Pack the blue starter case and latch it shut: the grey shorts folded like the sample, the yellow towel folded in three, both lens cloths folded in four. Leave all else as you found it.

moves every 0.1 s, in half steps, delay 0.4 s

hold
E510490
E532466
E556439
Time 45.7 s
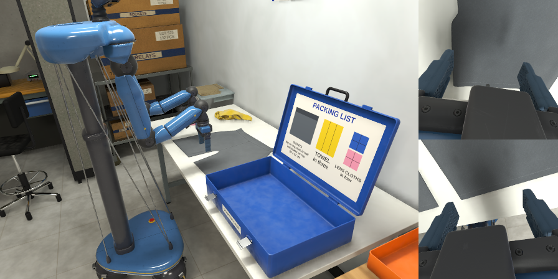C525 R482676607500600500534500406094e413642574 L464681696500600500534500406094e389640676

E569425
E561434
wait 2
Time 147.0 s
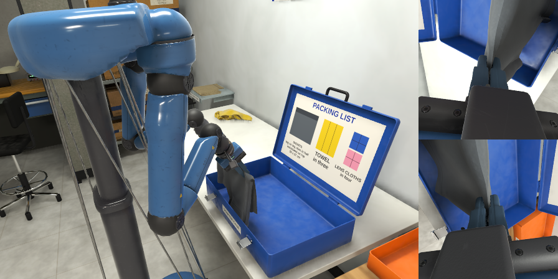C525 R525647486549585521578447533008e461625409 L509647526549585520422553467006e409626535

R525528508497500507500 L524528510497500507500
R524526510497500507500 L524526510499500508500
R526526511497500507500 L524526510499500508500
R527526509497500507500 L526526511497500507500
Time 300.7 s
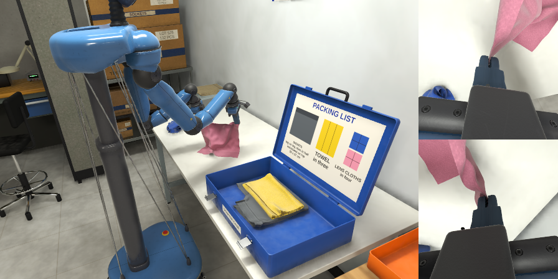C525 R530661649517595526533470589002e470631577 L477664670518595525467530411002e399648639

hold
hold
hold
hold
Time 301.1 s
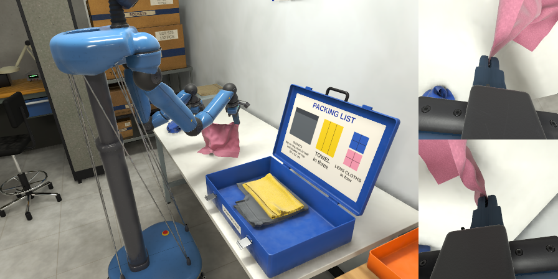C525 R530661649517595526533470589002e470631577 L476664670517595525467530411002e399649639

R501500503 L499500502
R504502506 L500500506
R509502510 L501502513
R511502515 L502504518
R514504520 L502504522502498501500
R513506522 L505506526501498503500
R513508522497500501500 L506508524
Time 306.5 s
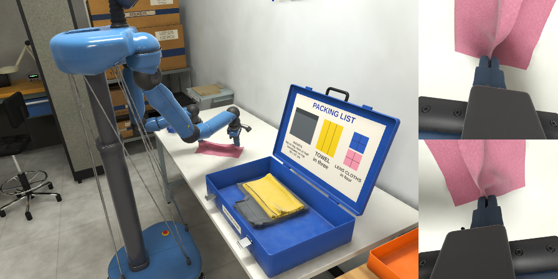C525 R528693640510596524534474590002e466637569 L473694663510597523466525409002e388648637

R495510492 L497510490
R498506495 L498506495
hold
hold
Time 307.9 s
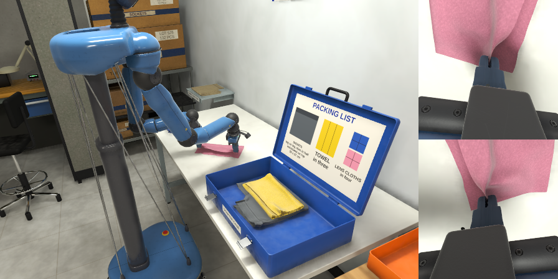C525 R526700634508597522534476591002e463639565 L470701657508597522465523409002e386648637

R495514490495500502500 L495514492495500502500
R497512490495500502500 L496512494495500502500
R498508493 L498508495
R500504496 L500504496497500501500
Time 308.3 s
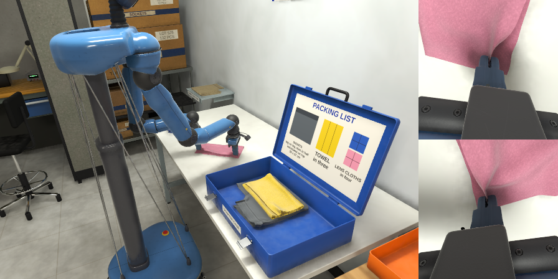C525 R525704631507598518535481592002e464639565 L470704655507598518465520408002e386648637

R499502497 L499500497
R498500499
hold
hold
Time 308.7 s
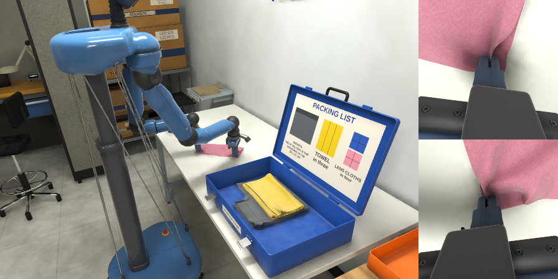C525 R525706629505599515535484592002e464639565 L469706654505599515465516408002e386648637

hold
R500500500500500500512 L500500500500500500512
hold
hold
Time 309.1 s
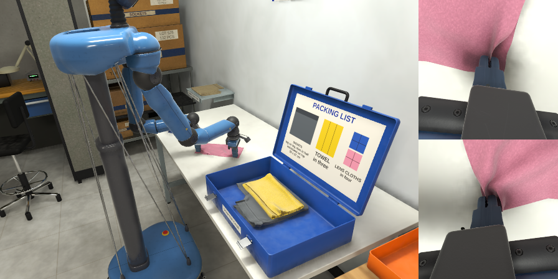C525 R524706629505599515535484592002e464639565 L469706654505599515465516408002e386648637

hold
hold
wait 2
R500498500497500501500
R500498500497500501503 L500498500498500499503
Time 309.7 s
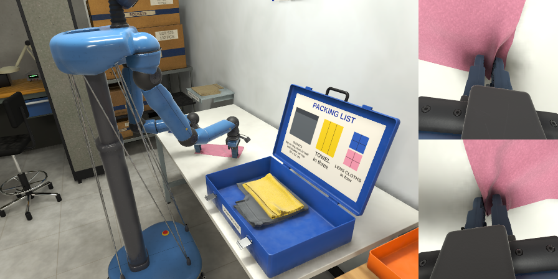C525 R524706629505599515535484592014e464639565 L469706654505599515465516408014e386648637

R498496499496500500500 L498496499497500501500
R499492497496500500506 L498494499495500502503
R500486500495500502500 L501488498495500502500
R500482500493500502505 L499482497495500502503
R500476500493500502500 L499476497493500502500
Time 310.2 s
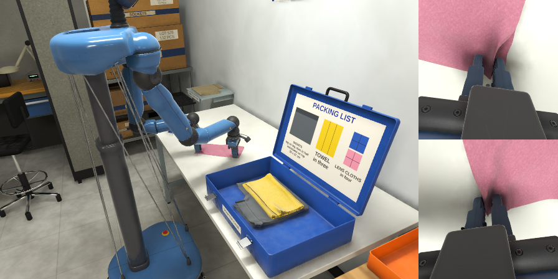C525 R524706629505599514535485592014e464639566 L469706654505599514465515408017e386648637

R500472500495500502500 L499472497493500502500
R499470502495500502500 L499470497495500502500
R499472502495500502503 L498472499495500502503
R501478503495500502500 L498478499
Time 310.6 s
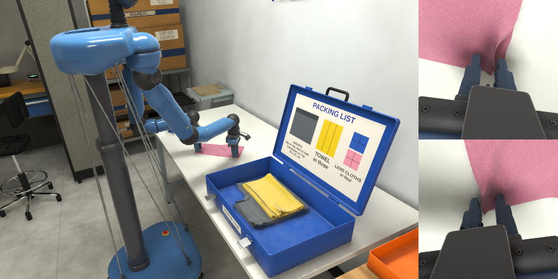C525 R524703629504600509536490593023e465638568 L469703653504599510465511407023e387648636

R501486503 L501486498497500501500
hold
R501498498 L500498500
hold
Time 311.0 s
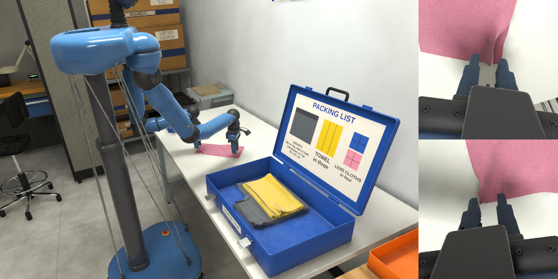C525 R524697629503600506536494593026e466637569 L468697653503600506465507407026e389648637

hold
hold
R500498500 L500498500
Re500514500 Le504514501
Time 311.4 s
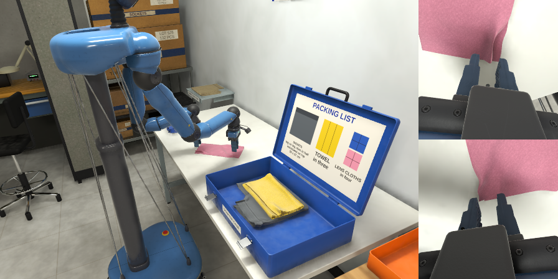C525 R525695630502600504536495593026e467636570 L469695653502600505464505407026e389649637

Re500526500 L500498500e506526500
Re502532501 Le506532500
Re501530503 Le508532501
Re503530503 Le510532502
Re503526503 L500500500e508530501
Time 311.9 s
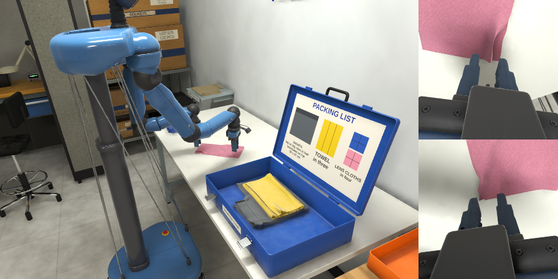C525 R525695629502600504536495593026e467639570 L468695653502600505464505407026e390651637

R500500500e501520503 Le508522501
Re501512503 L500500500
hold
hold
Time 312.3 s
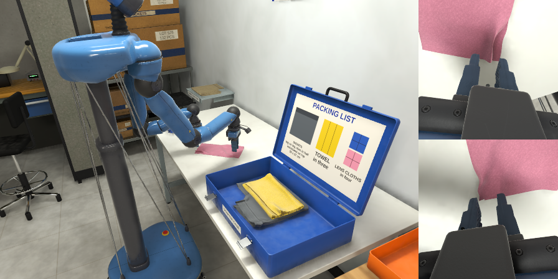C525 R525695629502600504536495593026e467644570 L468695653502600505465505407026e391657637

hold
hold
R500502500500504500500 L502500501500502500500
R500502500500508500500 L504500501500508500500
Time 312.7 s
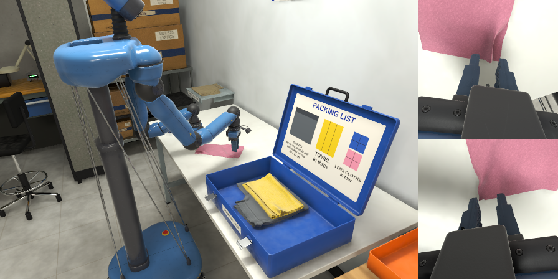C525 R525695629502600504536495593026e468647571 L469695653502600505465505407026e392660637

R501500498499516502500 L509498504499514502500
R501500498499524502500 L513498505499520502500
R503500497500528500500 L519498505500526500500
R503502497500532500503 L523498507500528500503
R503502497499534502500 L527496508499530502500
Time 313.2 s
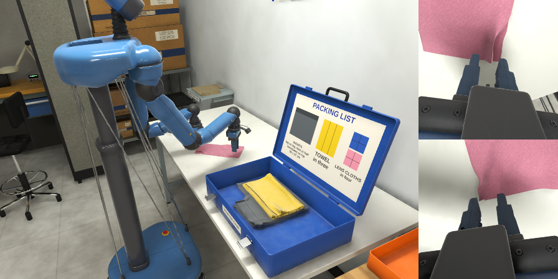C525 R525695630502600504538495592026e468647571 L469695653502600505462505408026e392660637

R503502499499534502500 L529498509499530502500
R503500499497534501500 L531498508499530502500
R503500499497534501500 L533498508499530502500
R503502499499532502500 L533498508497530501500
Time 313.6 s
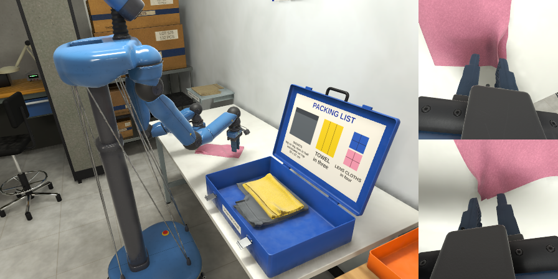C525 R525696629502600504560496580026e468647571 L474695655502600504443504418026e399660638

R503504499500532500500 L535498509498530499500
R502502501500534500500 L540498509500530500500
R500502500499534502503 L540500509499530502503
R501502498499534502500 L541500509499530502500
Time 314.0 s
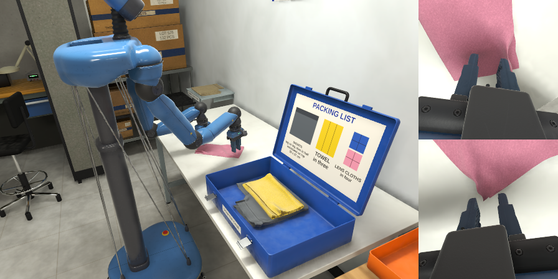C525 R526696629502600502577498564029e469646571 L480694656501600503427503431029e404660639

R503502499499534502500 L543498510500528500500
R502502501499534502500 L543498510500528500500
R500504500499534502500 L545498511500530500500
R500504500500532500500 L546498509498530499500
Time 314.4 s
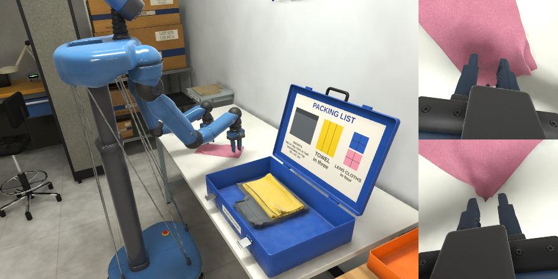C525 R526697628501600501592499539029e469646572 L490694659501600501412501453030e415658642

R502502501500532500500 L547500507497530501500
R502502501499530502500 L549500506499532502500
R502504501499528502500 L555502502502532501500
R500504500499526502500 L562506494502532501500
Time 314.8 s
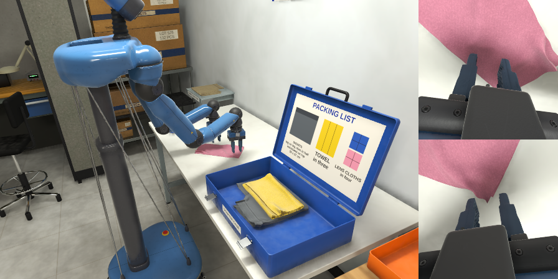C525 R527697628500600500599500517032e470645572 L498694661500600501404501471032e422656644

R499502502499524502500 L567510487499534502500
R501504503501524503500 L574512481499534502500
R501504503501524503500 L578514476500532500500
R499504502499522502500 L574514475500530500500
